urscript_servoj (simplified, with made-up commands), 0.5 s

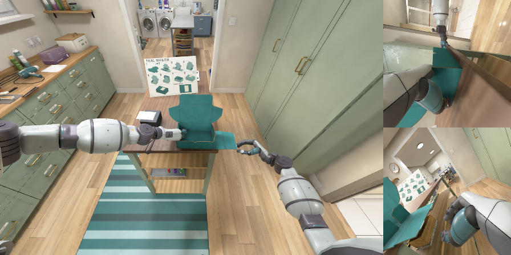R joints 8 28 1 79 102 -44 -7, 630 -316 790, 21 90 -37, 97 -23 -1, 28, tips 21 34 153, 30 83 154, 6 82 155. L joints 77 48 -108 100 -31 -6 44, 685 88 876, 74 -14 -65, 10 99 -10, 5, tips 20 -49 151, 30 -74 153, 6 -75 154. Torso joints 566. Base. Head 0 47. Camera 108 0 1546, 68 0 -73, 0 -100 0
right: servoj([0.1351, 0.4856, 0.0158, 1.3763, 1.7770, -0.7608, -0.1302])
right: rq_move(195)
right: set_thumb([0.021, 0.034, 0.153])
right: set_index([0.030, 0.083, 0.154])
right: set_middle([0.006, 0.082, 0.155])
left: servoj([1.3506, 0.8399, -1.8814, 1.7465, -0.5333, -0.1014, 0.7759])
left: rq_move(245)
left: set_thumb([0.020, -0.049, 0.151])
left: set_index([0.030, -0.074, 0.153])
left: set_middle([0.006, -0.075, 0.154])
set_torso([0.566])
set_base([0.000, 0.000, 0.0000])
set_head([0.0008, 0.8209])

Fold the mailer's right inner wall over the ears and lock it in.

right: servoj([0.1319, 0.4729, -0.0168, 1.4257, 1.7287, -0.7165, -0.0743])
right: set_index([0.030, 0.082, 0.154])
left: servoj([1.2999, 0.8432, -1.8318, 1.7371, -0.5727, -0.1017, 0.7587])
left: rq_move(255)
left: set_thumb([0.023, -0.061, 0.147])
left: set_index([0.030, -0.068, 0.151])
left: set_middle([0.006, -0.070, 0.152])
set_torso([0.565])
set_base([0.000, 0.000, -0.0001])
